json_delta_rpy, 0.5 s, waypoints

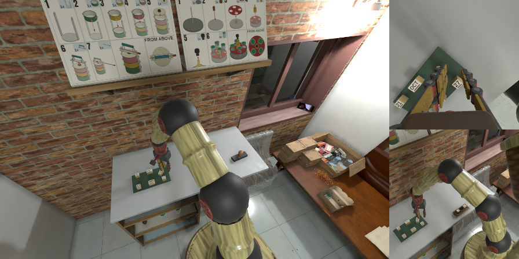R 607 -2 81, 0 -1 -100, -86 -52 1, 31. Camera 48 147 952, 60 -40 -69, -55 -83 0

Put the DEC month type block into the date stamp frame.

{"arm": {"position": {"x": 22.6, "y": 32.8, "z": -3.1}, "rotation": {"roll": 0.8, "pitch": -0.4, "yaw": 5.1}}}
